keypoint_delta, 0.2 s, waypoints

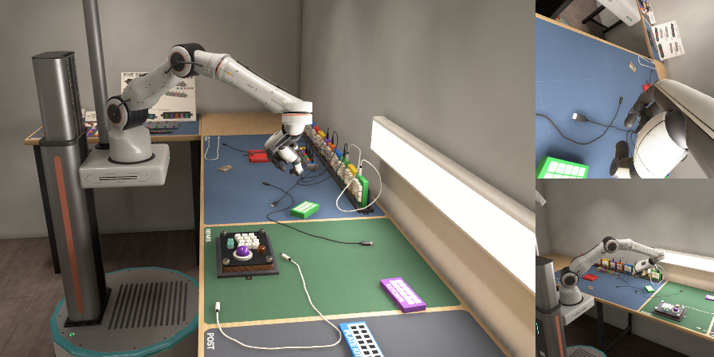R 76 540 1513, 35 90 28, -62 0 78, 15, tips 24 41 154, 25 93 157, 9 61 105, -14 57 93, -30 55 84. Base. Camera 659, 0 35 94, 100 -1 0

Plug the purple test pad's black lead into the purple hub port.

R507499515483511481472514483t500500500i500500500m500500500r500500500l501501500 B500499500
